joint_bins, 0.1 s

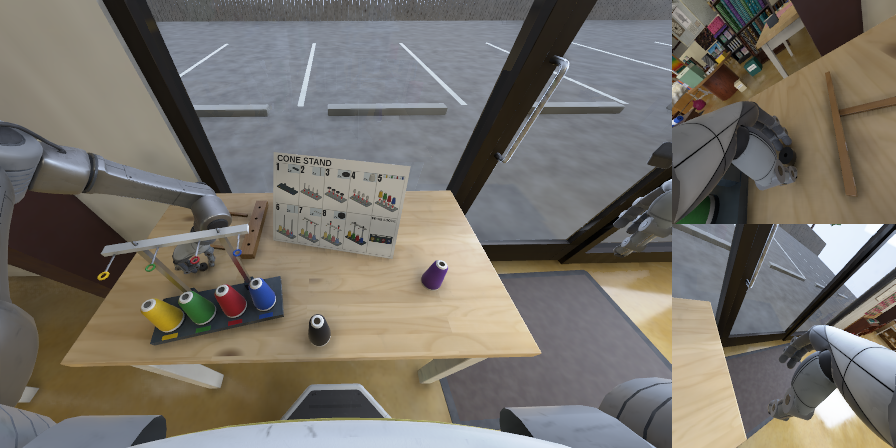R joints 106 127 -91 133 -105 87 -105, 364 -499 341, -1 0 -100, 64 -77 0, 60, tips 12 12 134, 26 89 136, 7 89 135, -11 43 71. L joints 85 59 -122 90 -97 76 -21, 519 418 19, 0 1 -100, 31 -95 -1, 34, tips 14 -26 134, 26 -75 136, 7 -76 135, -11 -44 72. Torso joints 740. Base. Camera 133 -2 637, 67 -1 -74, -2 -100 0

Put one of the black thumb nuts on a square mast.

128 128 128 128 128 128 128 149 128 128 128 128 128 128 128 128 128 128 128 128 128 128 128 128 128 128 128 76 128 126 128 128 130 128 128 129 128 128 128 128 128 128 128 128
